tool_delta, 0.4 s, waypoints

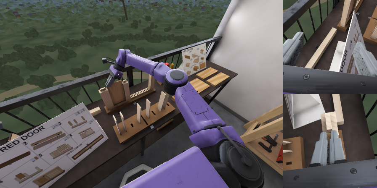R -218 415 470, -57 74 -36, -54 0 84, 7. L -538 305 166, 43 49 76, 82 15 -56, 94. Base. Camera 1484, 0 73 68, 100 0 0

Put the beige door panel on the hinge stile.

R491500509500500500493 L500500500 B500500500
